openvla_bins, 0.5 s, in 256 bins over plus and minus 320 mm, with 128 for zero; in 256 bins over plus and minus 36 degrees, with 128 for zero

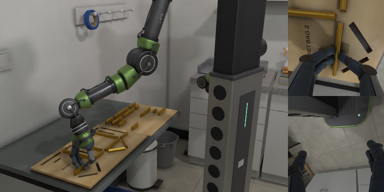R 435 133 1728, 20 97 11, -65 4 76, 126, tips 0 -75 146, 12 74 147, -12 74 147. L -242 272 1226, -10 92 37, 89 25 -38, 4, tips 0 12 144, 12 -8 146, -12 -9 146. Base. Camera 1484, -1 -95 -32

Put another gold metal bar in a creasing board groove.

128 128 128 128 128 128 255 128 128 128 128 128 128 128 128 128 128 121 126 128 128 128 22 128 138 133 128 118 133 128 119 132 128 128 128
